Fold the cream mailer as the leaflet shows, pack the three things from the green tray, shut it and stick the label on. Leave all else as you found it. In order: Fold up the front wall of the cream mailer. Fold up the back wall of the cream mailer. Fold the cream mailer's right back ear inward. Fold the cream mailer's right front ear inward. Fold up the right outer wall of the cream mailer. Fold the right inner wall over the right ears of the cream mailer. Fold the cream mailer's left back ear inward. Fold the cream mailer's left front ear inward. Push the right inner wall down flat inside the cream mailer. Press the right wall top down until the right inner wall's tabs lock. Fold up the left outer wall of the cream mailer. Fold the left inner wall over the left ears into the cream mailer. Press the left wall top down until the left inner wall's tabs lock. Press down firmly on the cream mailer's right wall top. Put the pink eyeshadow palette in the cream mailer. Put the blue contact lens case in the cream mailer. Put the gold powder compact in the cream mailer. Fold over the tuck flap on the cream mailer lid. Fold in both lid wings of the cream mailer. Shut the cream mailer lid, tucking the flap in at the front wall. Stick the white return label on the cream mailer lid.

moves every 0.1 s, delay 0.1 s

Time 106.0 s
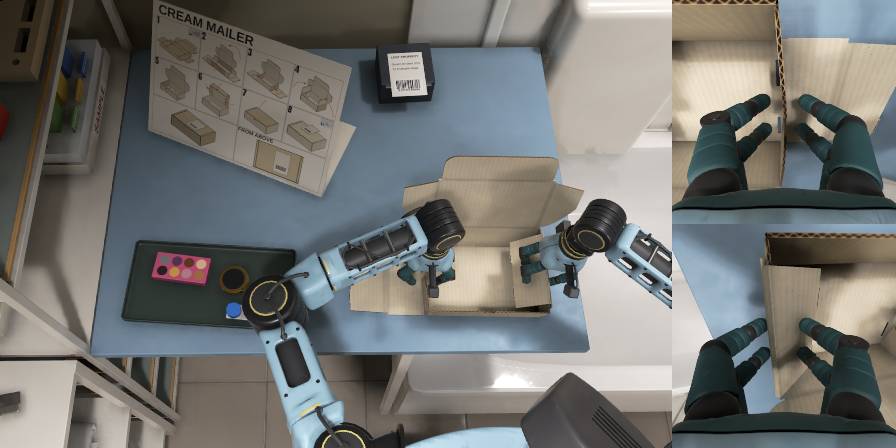C567 R598810362481598501402481503030t519476631i519523631m481523631r481477631e664769312 L543814363500600500400500501028t519523631i519478631m481478631r481522631e476766327

hold
L501500500t500495500i500505500m500505500r500495500
hold
Lt500495500i500505500m500505500r500495500
L501500499t500495500i500505500m500505500r500495500
L502500499t500495500i500505500m500505500r500495500
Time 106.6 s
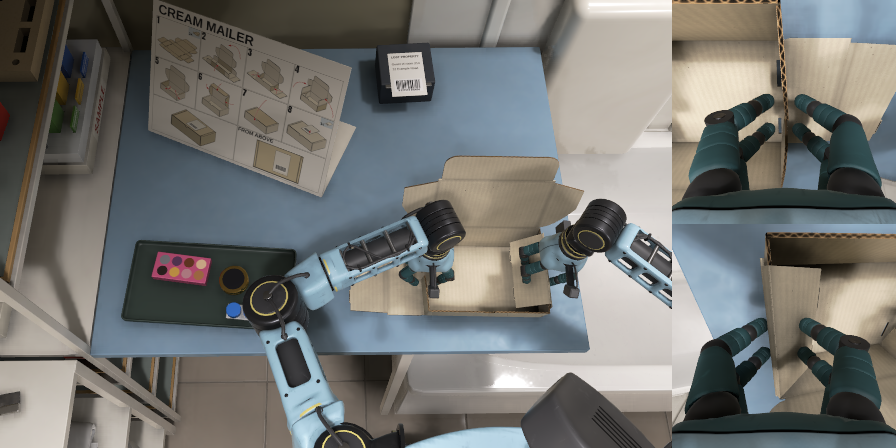C567 R598810362481598501402481503031t519477631i519523631m481524631r481477631e664768312 L543814363500600500400500501019t519518631i519483631m481483631r481517631e476766327

Lt500495500i500505500m500505500r500495500
Lt500495500i500505500m500505500r500495500
R500504499m500496500 L501500499t500495500i500505500m500505500r500495500
R502502498500499504500 Lt500495500i500505500m500505500r500495500
R504500498500499509500 Lt500495500i500505500m500505500r500495500
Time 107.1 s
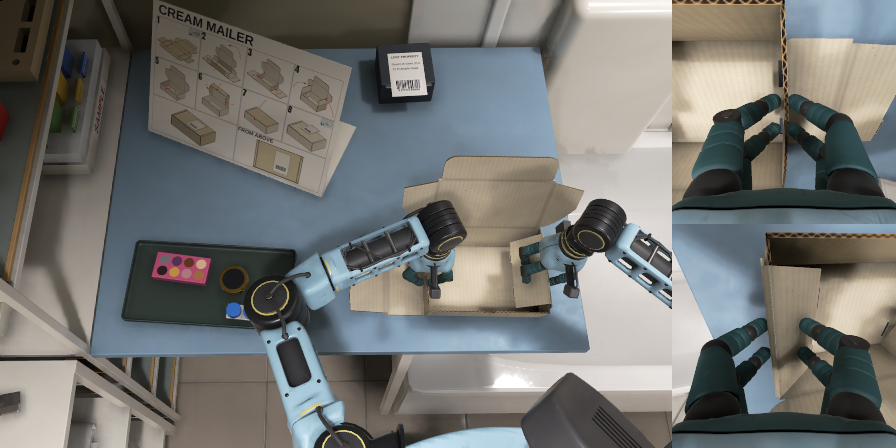C567 R598810362481598501402481503031t519477631i519523631m481524631r481477631e664768312 L544814363500600500400500501006t519511631i519489631m481489631r481511631e477766327

R505497498500499512500 Lt500499500i500505500m500505500r500495500
R504495498500499512500t499502499i500498499 L501500499t500498499i500505498m500504498r500496498
R502495499500500509500 L500502499t500495497i500509495m500508496r500491495
L500504499t500491495i500513493m500512493r500487493
Rt500501500i500498500r500501500 L499506499i500512494
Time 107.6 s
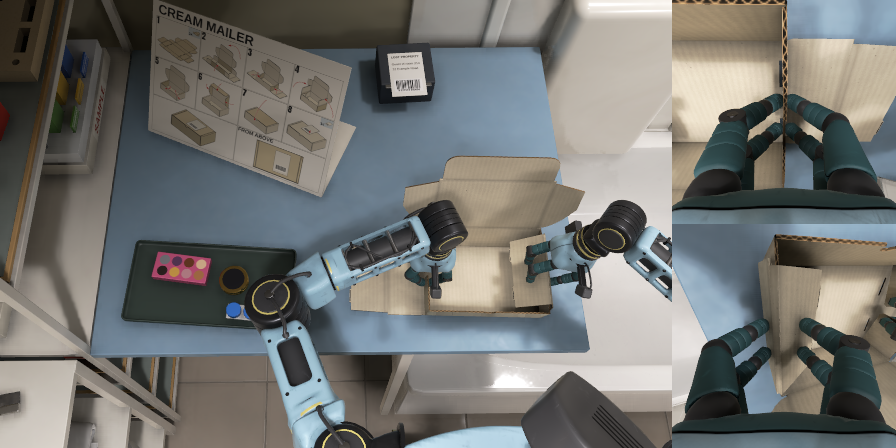C567 R599808362467594500406467501029t518478631i519523631m481523632r481477631e669770307 L544814363500600500400500501000t519508631i519493631m481492631r481508631e477767327

Ri500500501m500497499r500501500 L499507499
Ri500501500r500501500 L499509499t500493497
Rr500501500 L499510499
Rt501501500i500501500m500499499r500500499
Rr500500499
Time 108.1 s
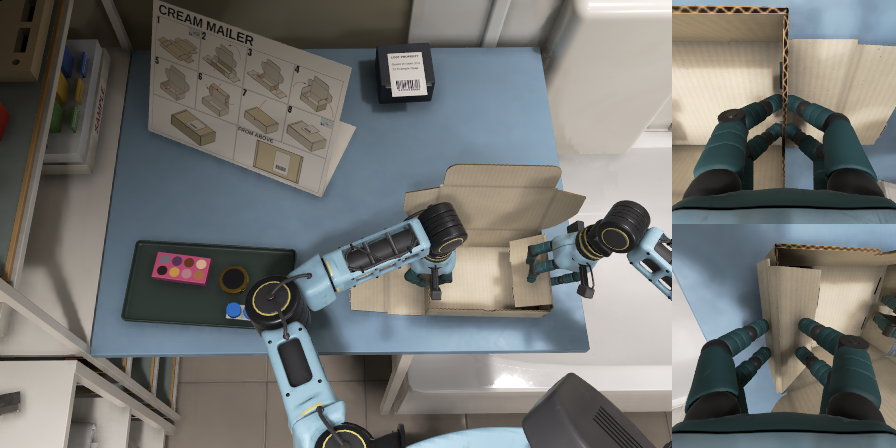C567 R599808362465594500406465501029t518477631i519523631m481521631r481477631e669770307 L545816363500600500400500501000t518507630i519493631m481493630r481507630e477767327

Rm500500499
Rt500501500
Rm500501500r500500501
hold
hold
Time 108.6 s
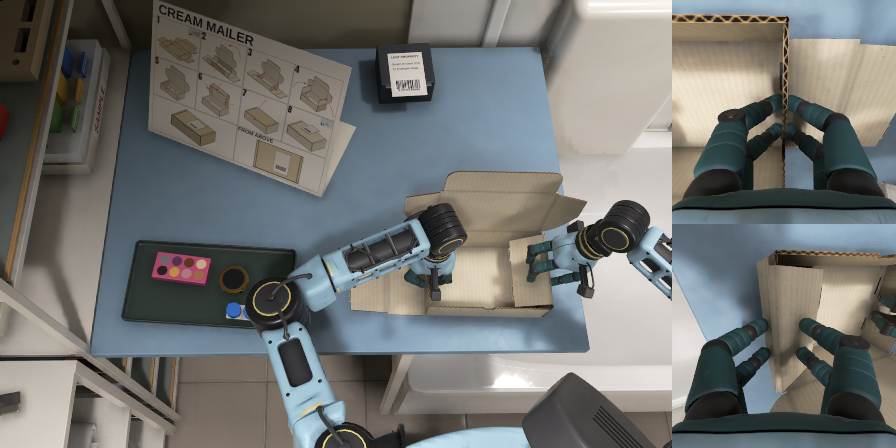C567 R599808362466594500406466501030t519477631i519524631m481522630r481476631e669770307 L545817363500600500400500501000t518507630i519493631m481493630r481507630e477768327

R499500499
R498500499
Rm500501501
hold
hold
L499505500
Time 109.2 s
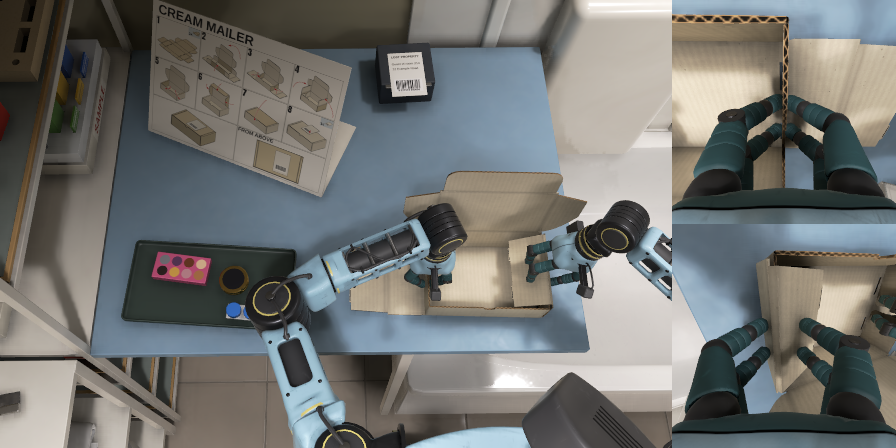C567 R599808362466594500406466502030t519477631i519524631m481523631r481476632e669770307 L545817363500600500400500501000t518507630i519493631m481493630r481507630e477768327

L500507500
R500501499500500499500 L500509500
R502502498500500498500 L499508500
R502505498500500495500 L499507500
R502507498500500491500
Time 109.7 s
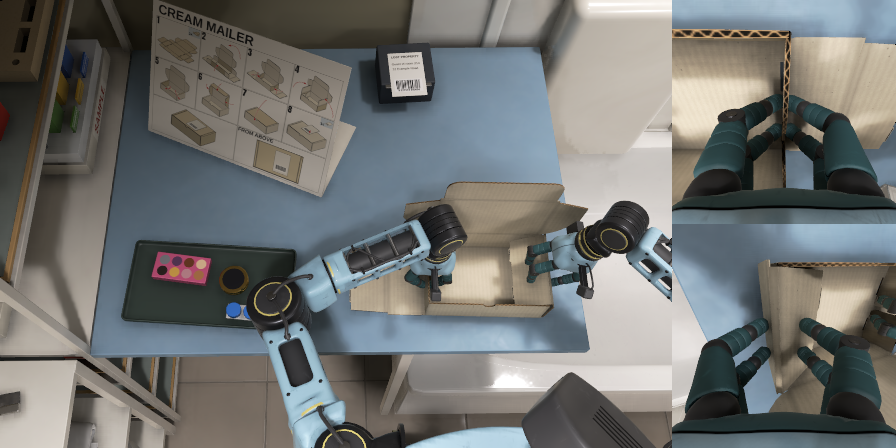C567 R600808362467594500406467501030t519477631i519524631m481524631r481476632e669770307 L545818363500600500400500502000t518507630i519493631m481493630r481507630e477768327

R500508499500500488500t500499500
R498509500500500487500t500499500
R497511500499500487500
R497511500499500488500
R498508500500500492500i500499500
